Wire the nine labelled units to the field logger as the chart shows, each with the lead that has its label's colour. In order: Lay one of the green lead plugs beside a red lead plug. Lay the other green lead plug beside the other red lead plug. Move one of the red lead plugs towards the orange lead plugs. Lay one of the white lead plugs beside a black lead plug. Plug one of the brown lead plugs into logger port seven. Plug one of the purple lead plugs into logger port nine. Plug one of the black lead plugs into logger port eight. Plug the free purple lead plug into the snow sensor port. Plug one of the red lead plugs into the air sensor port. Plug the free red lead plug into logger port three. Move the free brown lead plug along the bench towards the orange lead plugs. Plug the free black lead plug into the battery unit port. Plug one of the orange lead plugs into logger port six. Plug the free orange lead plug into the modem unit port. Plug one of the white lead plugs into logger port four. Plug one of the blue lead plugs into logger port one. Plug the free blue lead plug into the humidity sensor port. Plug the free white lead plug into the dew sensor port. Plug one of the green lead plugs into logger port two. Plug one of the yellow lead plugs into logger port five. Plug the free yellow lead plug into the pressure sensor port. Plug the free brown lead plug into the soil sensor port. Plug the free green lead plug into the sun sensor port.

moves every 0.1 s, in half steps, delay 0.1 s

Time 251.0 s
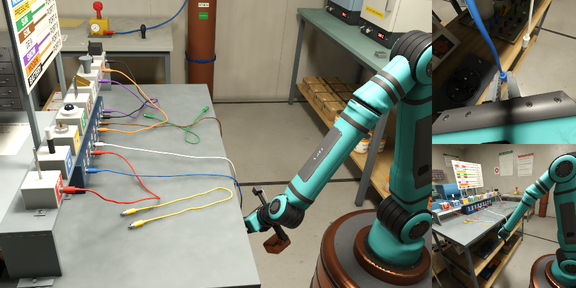C531 R531725506450567555568492573013

R504476500498500499500
R508452498496500498500
R512410495491504495500
R515378492489510492500
R513352484483516489500
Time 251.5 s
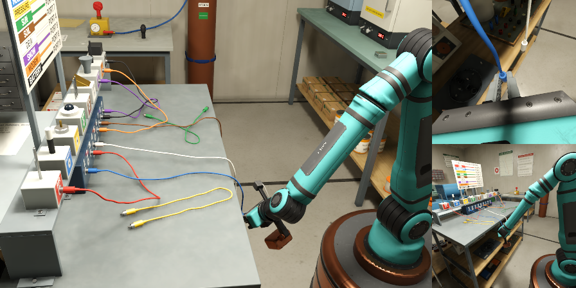C531 R532718505451568554568492573013

R511342476479522484500
R504338468473528483500
R499338463469532481500
R491340457465538481500
R484342453462542482500
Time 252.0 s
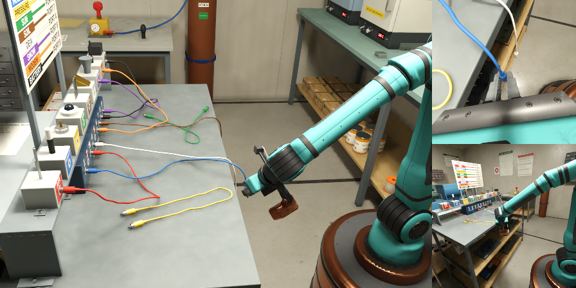C531 R533686500467581548579495562013

R474344447458546482500
R464348444455548483500
R452352442451554485500
R439356440448558488500
R424364439443564492500
